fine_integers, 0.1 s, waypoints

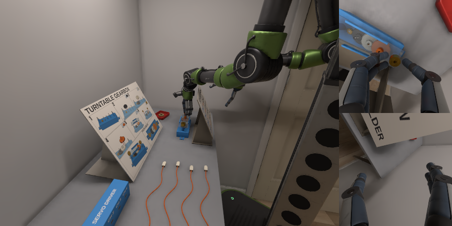R 357 -146 172, 68 19 -71, 68 18 71, 126, tips 0 -75 146, 12 74 147, -12 74 147. L 469 40 82, 0 0 -100, 81 -59 0, 29, tips 0 23 145, 12 -23 147, -12 -23 146. Base. Camera -22 749 443, 61 -69 -39, -75 -66 1
35684,-14631,17171,15476,20159,8369,12610,0,-7490,14557,1152,7365,14673,-1151,7365,14673,46856,4018,8188,27993,14196,40,2872,0,2310,14489,1151,-2286,14709,-1152,-2258,14633,0,0,0

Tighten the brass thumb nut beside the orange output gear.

35701,-14613,17170,15549,20057,8343,12610,0,-7483,14560,1151,7360,14675,-1152,7360,14675,46845,3979,8247,27992,14197,39,1339,0,1401,14538,1152,-1741,14611,-1152,-1613,14633,-16,12,3
